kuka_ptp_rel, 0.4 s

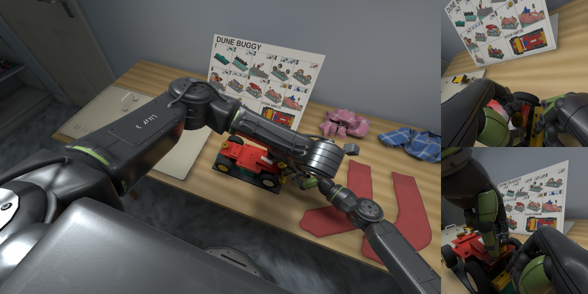R joints 16 41 -44 93 128 -24 -40, 442 -62 64, -5 85 -52, 89 27 37, 0, tips 21 44 80, 18 41 122, 6 43 75, -10 40 66, -22 39 60. L joints 77 1 -100 92 48 -105 129, 443 -35 99, -1 0 -100, -80 -60 1, 23, tips 14 -26 124, 23 -65 125, 6 -64 124, -9 -40 59, -21 -40 54. Torso joints 445. Base. Head 22 55. Camera 88 27 623, 53 22 -82, 38 -93 0

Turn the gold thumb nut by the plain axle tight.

R: PTP_REL {A1 -0.06, A2 -0.12, A3 0.00, A4 -0.10, A5 -0.04, A6 0.00, A7 -0.13}
R: SET_index({index_x -0.3, index_y 1.2, index_z 1.2})
L: PTP_REL {A1 0.89, A2 -6.24, A3 -0.21, A4 -12.98, A5 12.38, A6 -5.43, A7 17.91}
L: GRIP(5.5)
L: SET_thumb({thumb_x 1.6, thumb_y -15.6, thumb_z -4.0})
L: SET_index({index_x -0.3, index_y 5.9, index_z -1.4})
L: SET_middle({middle_x -0.5, middle_y 6.3, middle_z -1.6})
L: SET_ring({ring_x -0.6, ring_y 0.4, ring_z 1.9})
L: SET_little({little_x 0.6, little_y 0.1, little_z 2.3})
SET_torso({t1 1.0})
